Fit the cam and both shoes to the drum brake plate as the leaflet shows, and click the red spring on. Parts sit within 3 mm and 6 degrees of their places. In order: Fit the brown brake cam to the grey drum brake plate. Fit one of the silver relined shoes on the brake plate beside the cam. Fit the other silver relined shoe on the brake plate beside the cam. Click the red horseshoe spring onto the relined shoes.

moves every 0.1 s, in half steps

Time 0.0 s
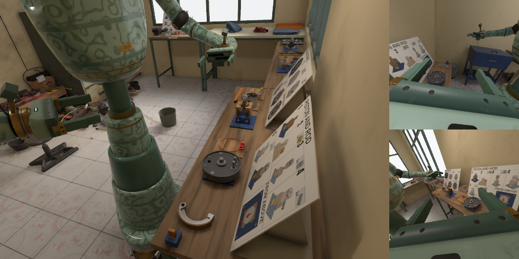C533 R432562372585507552552507415110e334534388 L510570467465507407407508536110e476539558

hold
B502500500
B509500500
B516500500
B522500500
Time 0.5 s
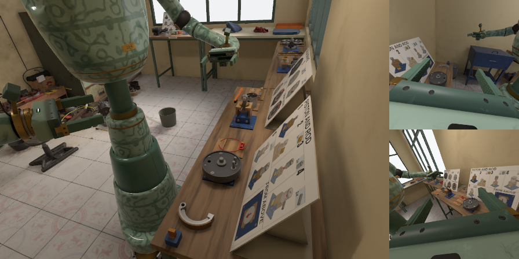C533 R436562370585507552552507415110e337534386 L514569464465507407407508536110e479539556

B526500500
B527500500
B524500500
B519500500
B511500500
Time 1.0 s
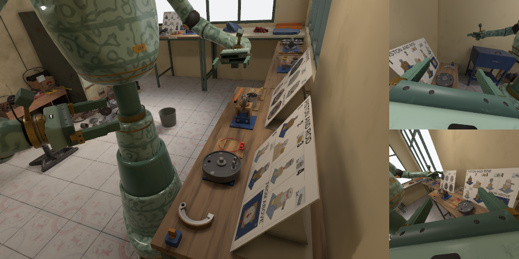C533 R446562363585507552552507415110e347534379 L524570457465507407407508536110e490539549

R497498502 L497498502
hold
hold
hold
hold
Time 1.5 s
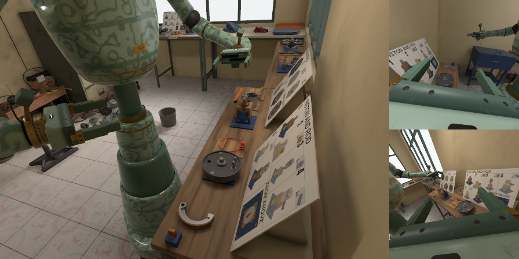C533 R446562362585507552552507415110e348534378 L525570457465507407407508536110e491539548

R508496494500502510460 L507498495507500507460
R515492490499504520460 L513496494516498513460
R525488480498508536460 L523492487529494524460
R536482471495512552473 L534490482540492533470
R544478465493518561500 L540488477548488538500
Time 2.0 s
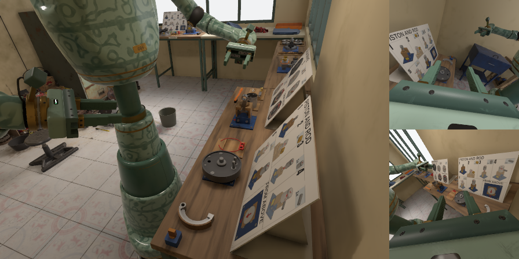C533 R453559357582535546542520411044e347528370 L530568454465523409407480530050e496535548

R545478464493522561500 L543490478552484540500
R543476463492526559500e536426415 L543488478552480540500
R540472460488530557500e552436423 L541486479549476539500
R539472458487534555500e567454435 L541486479548474538500
R537472455484538555500e583476448 L544486479548470535500
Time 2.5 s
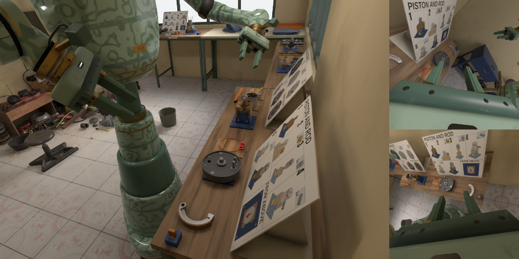C533 R464552347560577522504524403044e358511349 L542565447469551420419441493050e509526544

R537470455482540551500 L544486479550466534500
R535468456480540545500 L542486480549464532500
R531472464482536537500 L542484480546462529500
R526476470483530529500 L542482480545458527500
R516482481486520519500 L541484482544456525500
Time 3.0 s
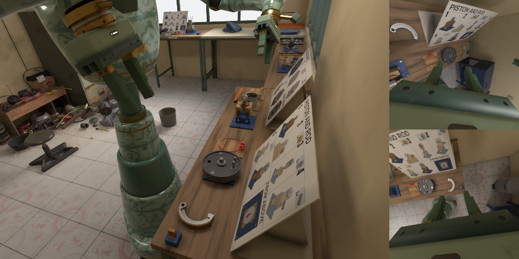C533 R473546337531595493468504405044e383508340 L554561442477575439449437442050e521518533

R508488490492512513500 L540484480544454521500
R502494496 L541482479542452519500
R502498499 L542482480541450518500
L542482483541448513500e522468429
L542482483540448509500
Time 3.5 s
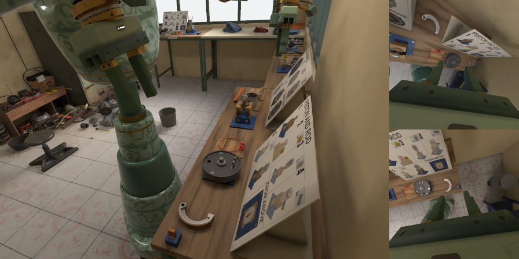C533 R474545336527596490464500407044e388506339 L565557437486592463494462408050e529509516

L541482482539446507500
L541480482537444504500
L541480482536444499500
L539482483532446497500
L534484486528454495500
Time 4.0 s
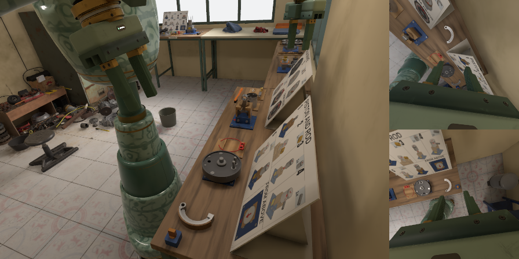C533 R474545336527596490465500407044e388506340 L577553432496599490543493410050e530497493

L526486489523462494500
L519490492515474494500
L512494496509484496500
hold
hold
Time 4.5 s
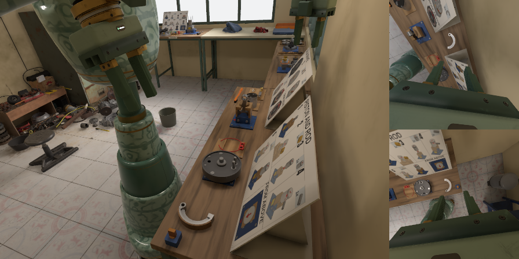C533 R474545336527596490465500406044e388506339 L580551430500600500558500419050e526489477

hold
hold
R498500501
R498504501 L499504498
R498510501e499506498 L500510500e504504502
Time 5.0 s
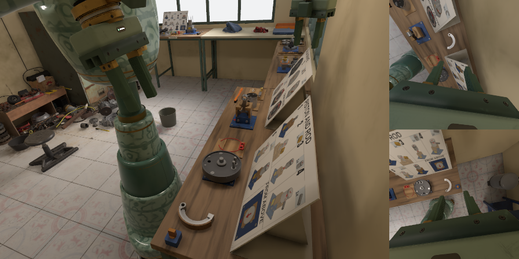C533 R474545336527596490465500406044e388506340 L580552430500600500558500418050e525490477

R500518500e499512496 L498516501e507514507
R500524500e499518496 L499526503e506526508
R500530500e499524496 L500530500e505532504
R498538501e499532496 L500538500e505538504
R500544500e498538497 L500544500e505542504
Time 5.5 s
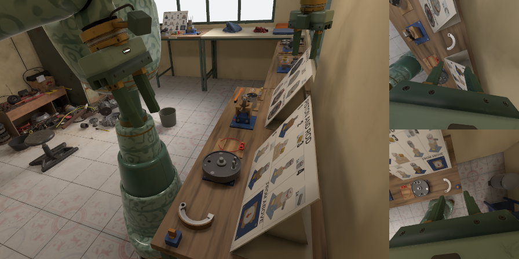C533 R474554336527596490465500406044e387512338 L580560430500600500558500418050e527497478

R500550500e499540498 L500550500e505546504
R498552501e499542498 L500552500e505548504
R498546501e499540498 L500548500e507546507
R500542500e501538497 L498542501e508542509
R500540500e501536497 L498538501e508540509
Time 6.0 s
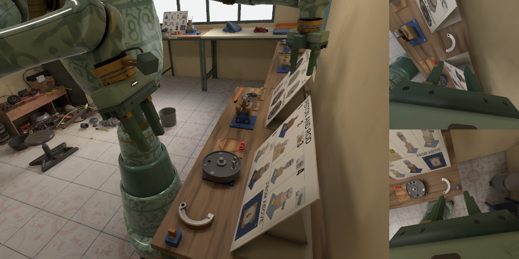C533 R474566336527596490465500406044e387523338 L580572430500600500558500418050e528509480

R498538501e501536497 L498538501e507540507
R498536501e501536497 L500536500e507538507
R500538500e501536497 L500540500e507540507
R500540500e501536497 L500540500e507540507
R498538501e499536496 L498540501e508540509
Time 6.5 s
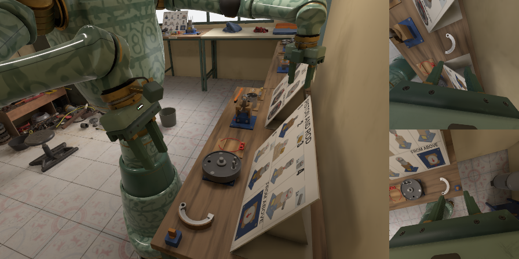C533 R474578336527596490464500407044e387533337 L581584430500600500558500418050e530520481

R499536503e499536496 L498536501e510538508
R501534502e502536496 L501534502e510536508
R500540500e502538496 L501538502e510540508
R498540501e499538496 L500540500e510542508
R498540501e501538494 L497540499e510542508
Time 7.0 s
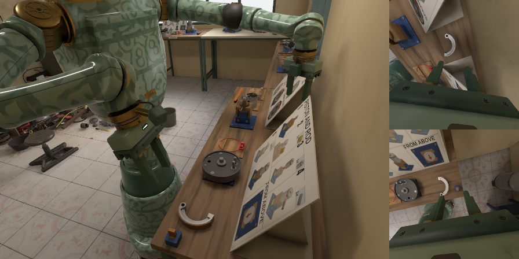C533 R474589336527596490465500406044e387543336 L581595430500600500558500418050e533531484

R500538500e501536494 L498538501e511538509
R500538500e501538494 L498538501e510538508
R500538500e501538494 L500538500e510540508
R498538501e501538494 L500538500e512540506
R498540501e501538494 L498540501e512540506
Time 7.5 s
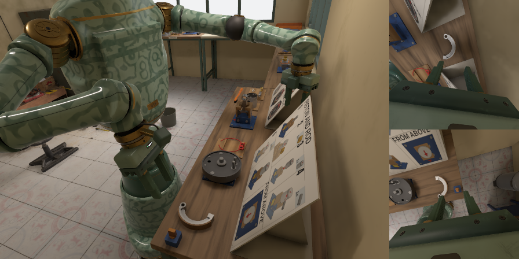C533 R474600336527596490465500406044e387553335 L580606430500600500558501418050e536542486

R500536500e501536494 L500534500e512536506
R500536500e503536493 L501538502e512538506
R498540501e501538494 L499542503e513542508
R498538501e501538494 L498538501e513540508
R498538501e503538493 L498536501e513540508
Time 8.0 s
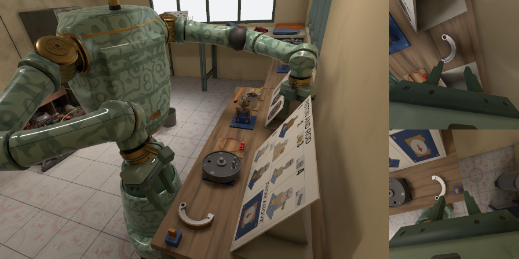C533 R474610336527596490465500407044e387563333 L580616430500600500558500418050e539552489

R500540500e503538493 L498540501e512540506
R500538500e503536493 L500538500e512538506
R498536501e503536493 L500536500e512538506
R498536501e503536493 L498536501e513540508
R500536500e503536493 L498536501e513538508
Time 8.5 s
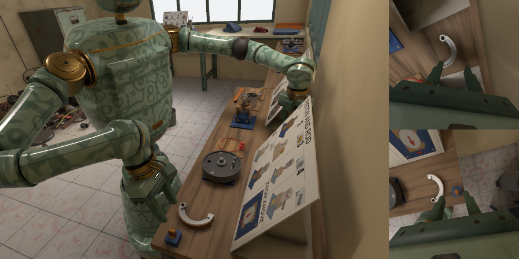C533 R474620336527596490464500407044e387573332 L580627430500600500558500418050e543563491

R500538500e503536493 L500536500e515538507
R498536501e502536492 L500536500e515538507
R498532501e502536492 L498532501e516538509
R498524501e502530492 L498522501e514530510
R498516501e501520494 L500514500e509520506
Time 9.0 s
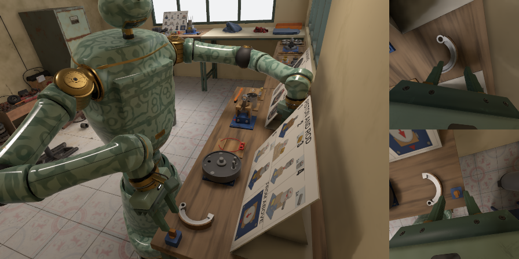C533 R474629336527596490465500407044e388583330 L580635430500600500558500418050e547572493

R498508501e501510497 L498508501e504510502
hold
hold
hold
hold
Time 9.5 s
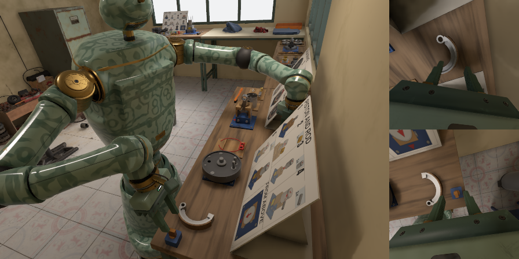C533 R474630336527596490465500407044e388584329 L580636430500600500558500418050e547574494

R500500500 L500500500
R500502500
R499508498
R498518497
R498532497497500499500
R498540497
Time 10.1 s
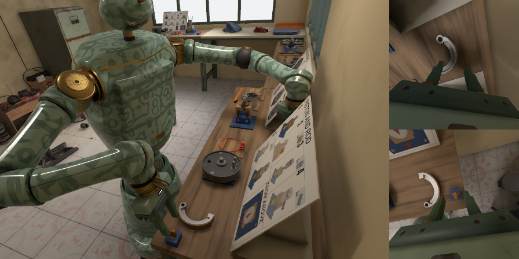C533 R474634335527596489464500407044e387585330 L580636430499600500558500418050e547574494

R499540498
R497532499
R498522501
R500512500
R500504500
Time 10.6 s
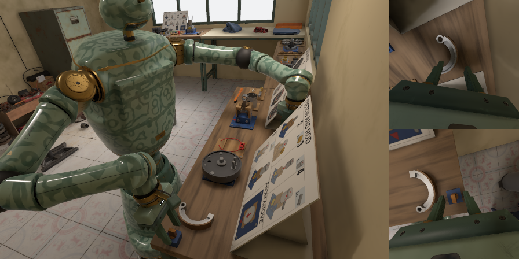C533 R473641335527596489464499407044e387588331 L580636430499600500558500418050e547574494

hold
hold
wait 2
R498500501500500500460
R498500501500500500460
R499500503500500500464
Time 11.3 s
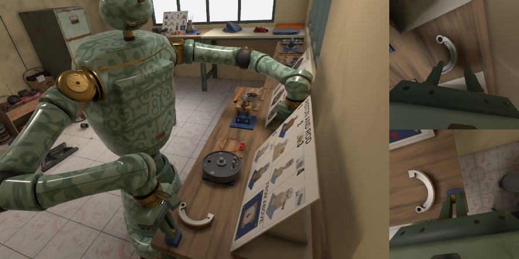C533 R473641335527596489464499407009e386588331 L580636430499600500558501418050e547574494

hold
R500494500
R500478500
R502456506
R508432522
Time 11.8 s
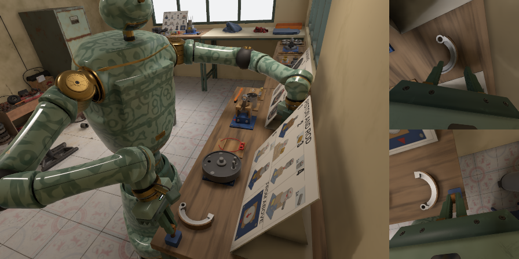C533 R474635336527596489464499407009e387586330 L580636430499600500558501418050e547574494

R516424545
R529444570
R538472590
R542490603
R543496604502500499500e594504503
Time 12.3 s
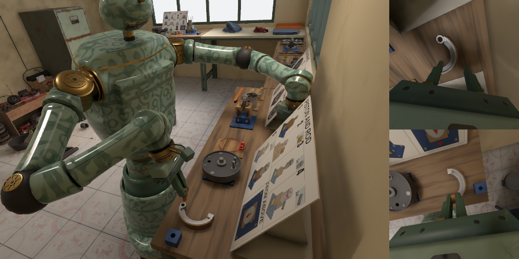C533 R483625358527596489464499407009e404588329 L580636430499600500558501418050e547574494

R542498603e597484504
R542500603e603476509
R541500605e610468519
R541498605e610466529
R542498603e608460537
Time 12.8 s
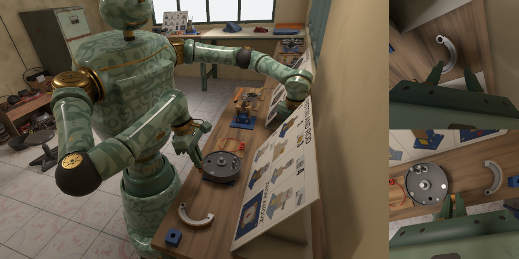C533 R494625386527596489464499407009e433581333 L580636430499600500558501418050e547574494

R539500599e602460546
R535504585e583470547
R528510568e564474541
R514518539e533488523
R506518515e510500508
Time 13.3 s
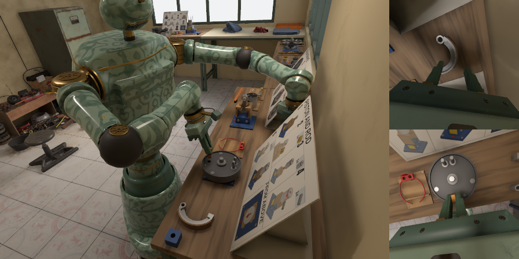C533 R502628403527596489464499407009e453573344 L581636430499600500558501418050e547574494

R499510503e499502498
R498502501502500499500e498502497
Re498500497
hold
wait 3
R499500498
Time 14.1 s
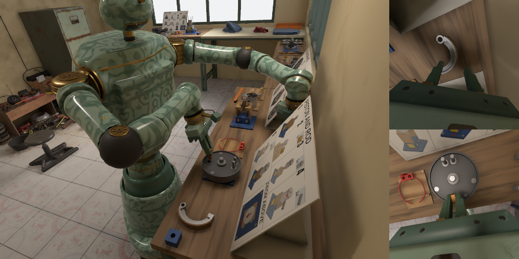C533 R502629403528596489464500407009e453573344 L580636430499600500558500418050e547574494

R498504497
R495506496
R495508496500498500500
R498508497e498494497
R499510498e502488499
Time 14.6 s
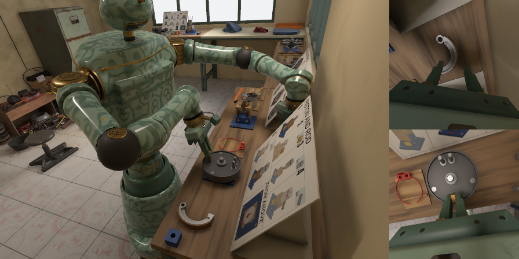C533 R501631402528596490465500406009e452574343 L580636430499600500558501418050e547574494

R500510500e500492500
R498510501
R498510501
R498512501
R500510500
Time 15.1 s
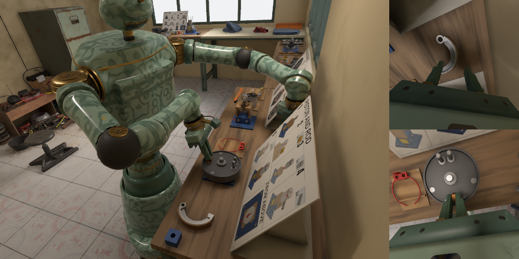C533 R501634402528596490465500406009e452574344 L580636430499600500558501418050e547574494

R498510501
R497510499
R497510499
R500508500
R500500500
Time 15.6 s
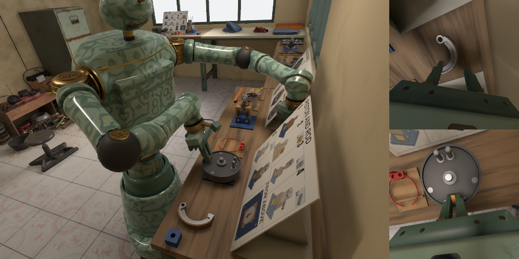C533 R501637402528596490465500406009e452576344 L580636430499600500558501418050e547574494

R500494500
hold
hold
R498500501500500500535 L499506503
L499518503
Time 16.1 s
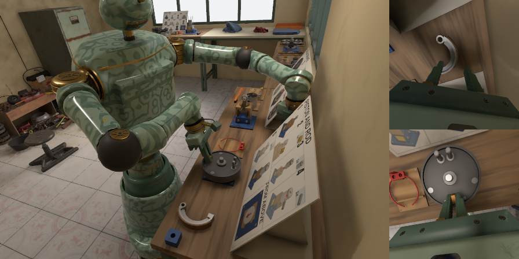C533 R501637402528596490465500406021e452575344 L580636430499600500558501418050e547574494

L499532503499500498500
R500498500 L499542503
R500484500 L499542503
R499466498500498500500 L500534500
R494450487495482503500 L500522500
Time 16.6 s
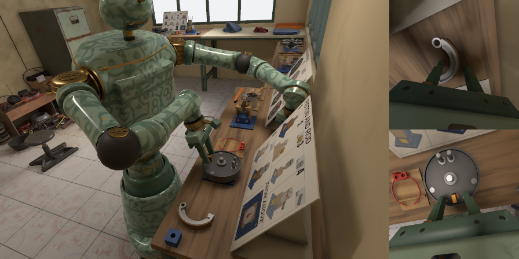C533 R501633402528596490466500406044e452573343 L581646431500600500558500418050e546579493

R486446473491464508500 L498514501
R484464463488450511500
R480486458486440512500
R480500453487436514500
R480504453487436514500 L500500500
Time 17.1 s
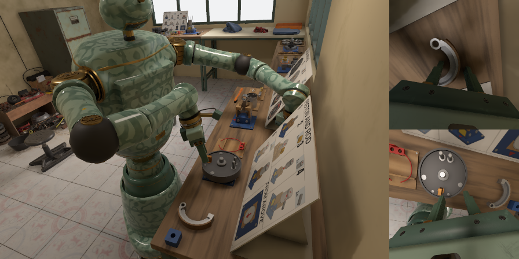C533 R497626392523597492513489402044e444562337 L581648431500600500558500418050e546580493

R481506455489436512500
R480508453489436512500
R480506453489436512500
R480506453491436511500
R481506455492434510500
